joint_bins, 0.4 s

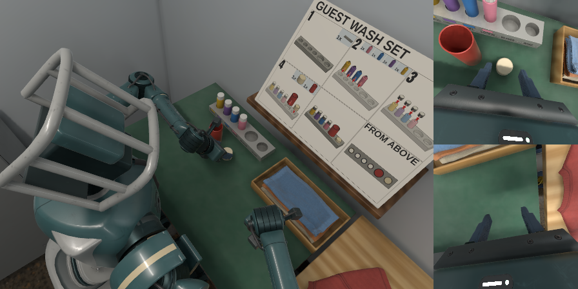R joints 113 78 -108 140 -92 84 -119, 328 -274 122, 17 0 -99, 0 -100 0, 64. L joints 74 30 -89 123 34 -92 91, 457 64 65, 64 -1 -77, 0 -100 1, 59. Torso joints 277. Base. Camera 41 -383 939, 38 45 -81, 79 -61 4

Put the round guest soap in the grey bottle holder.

128 128 128 128 128 128 128 149 127 128 127 126 126 130 128 136 128 128 128 128
